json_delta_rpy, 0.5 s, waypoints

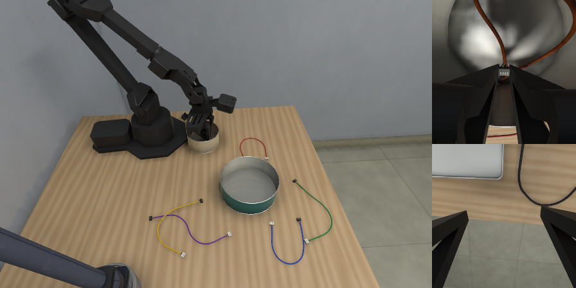R 395 -471 197, -3 -5 -100, -5 100 -5, 66. L 233 408 28, 21 -8 -97, 36 93 0, 9. Camera 193 -163 564, 8 70 -70, 99 -13 -2

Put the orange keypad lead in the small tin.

{"right": {"position": {"x": 0.1, "y": 0.2, "z": 0.1}}, "left": {"position": {"x": -0.8, "y": 0.9, "z": -2.5}, "rotation": {"roll": 0.3, "pitch": 0.5, "yaw": 0.2}, "grip": 0.36}}
